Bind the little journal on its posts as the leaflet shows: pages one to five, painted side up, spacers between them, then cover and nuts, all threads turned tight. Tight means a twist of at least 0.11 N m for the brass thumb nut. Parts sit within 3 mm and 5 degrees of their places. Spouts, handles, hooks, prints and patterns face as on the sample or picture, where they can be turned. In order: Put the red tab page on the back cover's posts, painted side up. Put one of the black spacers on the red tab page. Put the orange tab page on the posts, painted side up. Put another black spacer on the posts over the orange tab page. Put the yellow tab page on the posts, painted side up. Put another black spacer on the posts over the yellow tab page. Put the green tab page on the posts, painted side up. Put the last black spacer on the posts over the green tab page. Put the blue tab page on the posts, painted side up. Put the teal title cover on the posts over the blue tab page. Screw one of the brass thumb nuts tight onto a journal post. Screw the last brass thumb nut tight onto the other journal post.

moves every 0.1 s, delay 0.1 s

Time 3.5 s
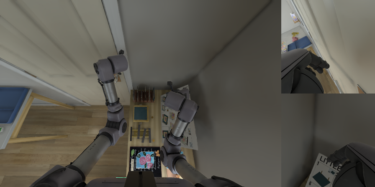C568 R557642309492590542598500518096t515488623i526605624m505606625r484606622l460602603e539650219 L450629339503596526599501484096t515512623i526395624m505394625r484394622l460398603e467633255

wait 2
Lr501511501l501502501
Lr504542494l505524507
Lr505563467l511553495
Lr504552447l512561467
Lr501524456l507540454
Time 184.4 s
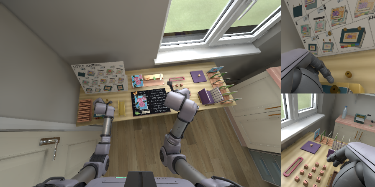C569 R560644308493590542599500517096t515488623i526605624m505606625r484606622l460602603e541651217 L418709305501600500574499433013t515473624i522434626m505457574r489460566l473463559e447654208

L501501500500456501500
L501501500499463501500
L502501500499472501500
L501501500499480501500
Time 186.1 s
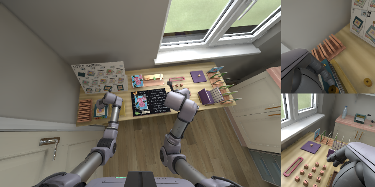C569 R560644308493590542599500517096t515488623i526605624m505606625r484606622l460602603e541651217 L419710305500600500600500509005t515469625i521441626m505457574r489460566l473463559e454651227

L500500500500501500500t503472489i498524488m500500497l500500497
L499500500500505500500t505467485i498530483m500500497r500500497
L499500500500510500500t506467484m500500497r500500497l500500498
L499500499500514501500t506466484i497531482m500500497l500500498
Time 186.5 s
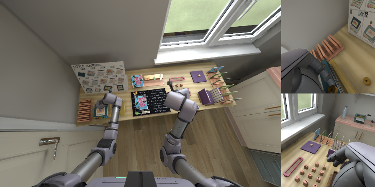C569 R560644308493590542599500517096t515488623i526605624m505606625r484606622l460602603e541651217 L419710305500600500600500504001t513466624i521442625m505457570r489460562l473463556e454651226

L499500500500519500500m500500497r500500497l500500498
L499501500500524500500t507467484m500500497l500500498
L498500500500529500500
L498500500500534500500t509467484m500500497r500499498l500499498
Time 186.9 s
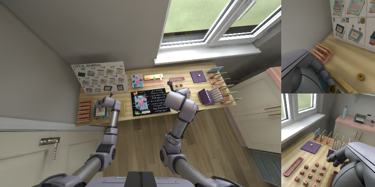C569 R560644308493590542599500517096t515488623i526605624m505606625r484606622l460602603e541651217 L419710305500600500596500474001t512465624i521442625m505457566r489460559l473463554e453652219

L498500500500536500500
L498500500501537500500
L499500500501536500500m500499499r500499498l500499499
L499500500500532500500
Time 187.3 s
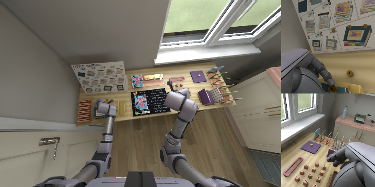C569 R560644308493590542599500517096t515488623i526605624m505606625r484606622l460602603e541651217 L418710305500600500570500429002t515466624i521442625m505457564r488459557l473462552e448654208

L499500501500528499500
L499500501500523499500
L499500501500521500500t505466484m500499499r500499500l500499499
L500500501501519500500
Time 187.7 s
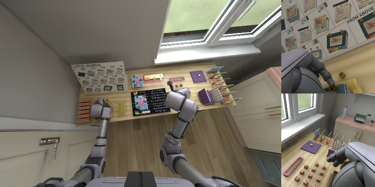C569 R560644308493590542599500517096t515488623i526605624m505606625r484606622l460602603e541651217 L418710306500600499538500408002t516466624i521442625m505456563r488458556l472461552e440654203

L500500500501516499500
L500500500500511499500
L499500500500507500500
L499500501500506500500
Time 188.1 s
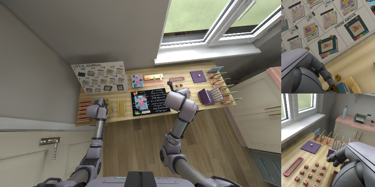C569 R560644308493590542599500517096t515488623i526605624m505606625r484606622l460602603e541651217 L418710306500600500519500402003t516466624i521442625m505455562r488457556l472460551e434653202

L500500500500507500500
L500500500500507500500
L499500500500509500500
L499500501500513500500
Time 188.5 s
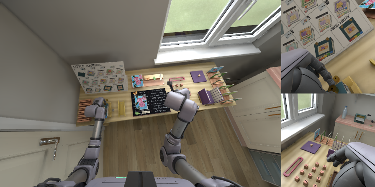C569 R560644308493590542599500517096t515488623i526605624m505606625r484606622l460602603e541651217 L418710306500600500509500400003t515466624i521442625m505455562r488457556l472460551e432653202

L499500501500514500500
L500500500500511500500
L500500500500507500500
L500500500500506499500
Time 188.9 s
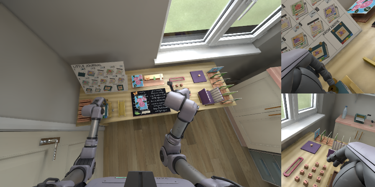C569 R560644308493590542599500517096t515488623i526605624m505606625r484606622l460602603e541651217 L418710306500600500492500400003t515466624i521442625m505455562r488457556l472460551e428652203

L500500500500506499500
L500500500500506500500
L500500500500509500500
L499500500500514500500
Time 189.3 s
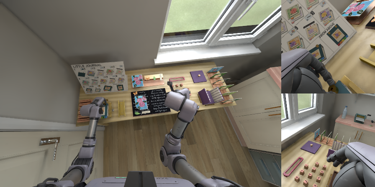C569 R560644308493590542599500517096t515488623i526605624m505606625r484606622l460602603e541651217 L418710306500600500483500401003t515466624i521442625m505455562r488457556l472460551e425651203

L499500500500515500500
L500500500500511500500
L500500500500507500500
L499500500499506500500
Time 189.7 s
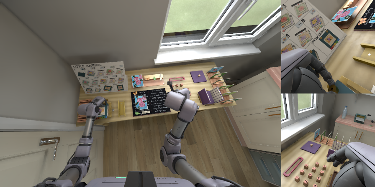C569 R560644308493590542599500517096t515488623i526605624m505606625r484606622l460602603e541651217 L418710306500600500466500406003t515466624i521442625m505455562r488457556l472460551e421650205

L499500500499506500500
L499500500500506500500
L500500500500509500500
L500500500500514500500
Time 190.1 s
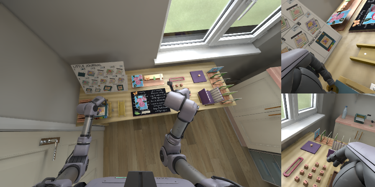C569 R560644308493590542599500517096t515488623i526605624m505606625r484606622l460602603e541651217 L418710306500600500457500410003t516466624i521442625m505455562r488457556l472460551e419650206

L500500500500515500500
L499500500500511500500
L499500500500507499500
L499500500500506499500
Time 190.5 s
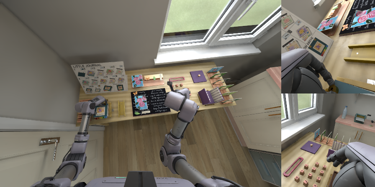C569 R560644308493590542599500517096t515488623i526605624m505606625r484606622l460602603e541651217 L418710306500600500442500419003t516466624i521442625m505455562r488457556l472460551e415648209

L500500500500507500500
L500500500500507500500
L500500500500509500500
L500500500499513500500
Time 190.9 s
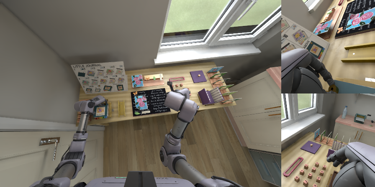C569 R560644308493590542599500517096t515488623i526605624m505606625r484606622l460602603e541651217 L418710306500600500434501425003t516466624i521442625m505455562r488457556l472460551e414648211

L500500500500514500500
L500500500500511500500t502466484
L499500500500508500500
L500500500500498500500
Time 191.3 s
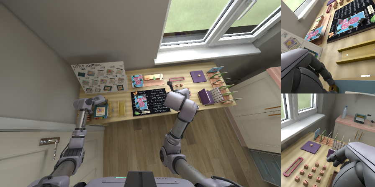C569 R560644308493590542599500517096t515488623i526605624m505606625r484606622l460602603e541651217 L419710307500600500422500437003t518466624i521441625m505455562r488457556l472460551e413647215

hold
hold
L499500500
hold
